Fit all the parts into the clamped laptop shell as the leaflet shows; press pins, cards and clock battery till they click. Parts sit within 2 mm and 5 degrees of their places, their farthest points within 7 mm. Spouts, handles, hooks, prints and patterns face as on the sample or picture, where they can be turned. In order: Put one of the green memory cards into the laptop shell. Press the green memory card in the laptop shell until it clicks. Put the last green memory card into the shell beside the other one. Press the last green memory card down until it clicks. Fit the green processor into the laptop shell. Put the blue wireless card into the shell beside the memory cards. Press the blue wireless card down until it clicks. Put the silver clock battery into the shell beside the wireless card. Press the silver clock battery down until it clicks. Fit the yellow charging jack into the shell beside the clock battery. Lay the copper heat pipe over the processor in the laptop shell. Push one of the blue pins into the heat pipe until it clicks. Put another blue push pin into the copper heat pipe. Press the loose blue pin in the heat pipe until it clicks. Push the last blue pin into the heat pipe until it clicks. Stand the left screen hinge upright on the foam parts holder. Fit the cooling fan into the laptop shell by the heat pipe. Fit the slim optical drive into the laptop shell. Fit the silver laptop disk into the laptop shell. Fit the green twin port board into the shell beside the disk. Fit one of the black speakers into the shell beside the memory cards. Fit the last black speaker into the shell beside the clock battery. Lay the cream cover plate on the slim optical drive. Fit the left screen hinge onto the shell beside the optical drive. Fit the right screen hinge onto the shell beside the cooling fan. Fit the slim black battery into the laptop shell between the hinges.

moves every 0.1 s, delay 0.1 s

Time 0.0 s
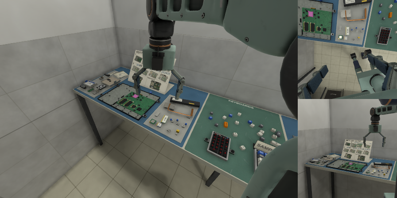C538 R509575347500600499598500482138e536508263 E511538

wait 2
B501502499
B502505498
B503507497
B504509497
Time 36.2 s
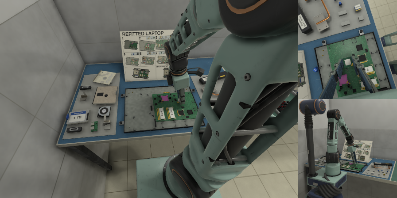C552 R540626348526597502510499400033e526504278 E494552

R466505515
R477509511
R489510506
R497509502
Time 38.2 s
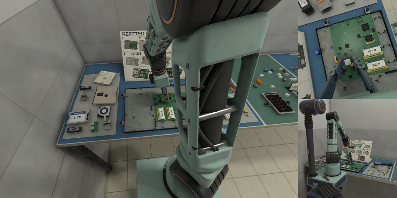C552 R524633355526597502510499400041e515507287 E494552

hold
R500499500
R501493500
R504486499
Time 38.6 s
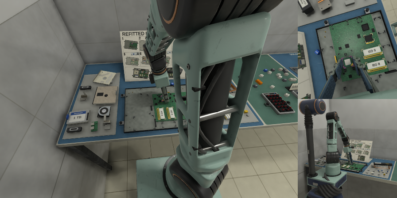C552 R524631355526597502510499400038e515507286 E494552

R518484493500499500500
R534487487
R544493484500499500500
R547498482500498500500
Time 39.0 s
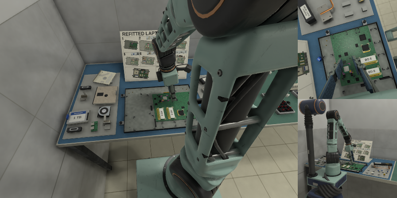C552 R534626352525597503511500401038e521505281 E494552

R548499481
R548499482500498499500
R547499483
R547499482500499499500
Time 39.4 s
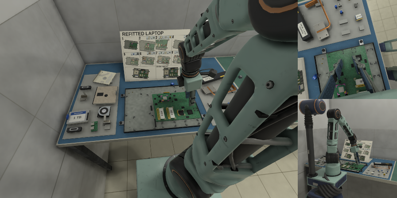C552 R555625344525597504514500401038e531503273 E494552

R547499482500498500500
R549499482
R547500483499499499500
R546500482499499499500
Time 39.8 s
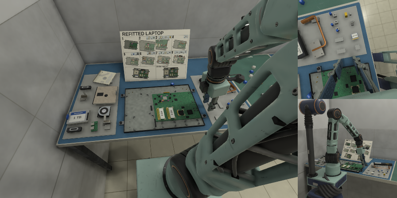C552 R576625336524597504516500401038e536502267 E494552

R546500483500498499500
R543501485
R534505488
R524509492499499499500
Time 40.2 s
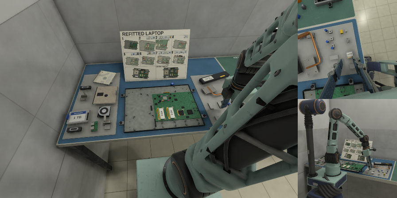C552 R597626328524597505518500402038e537503271 E494552

R513510495
R505509499500500499500
R500506500
hold
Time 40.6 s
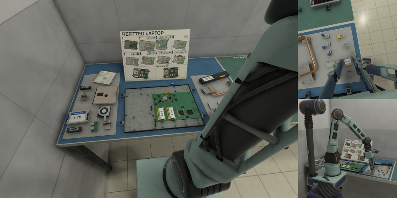C552 R600629327525597504519500402038e536503276 E494552

R500500500
hold
R500500500
R500504501
R499507501
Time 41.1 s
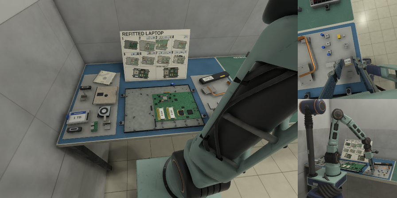C552 R600630327525597505519500402038e536504278 E494552

R499507501
R500505500
R500503500
R500502500
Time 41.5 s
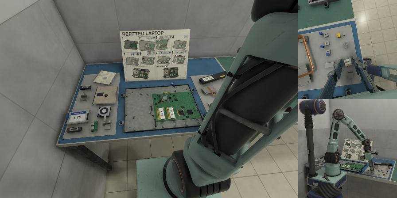C552 R600632327525597504519500402038e535504280 E494552

hold
R500501500
R500500500500500500486
R500500500
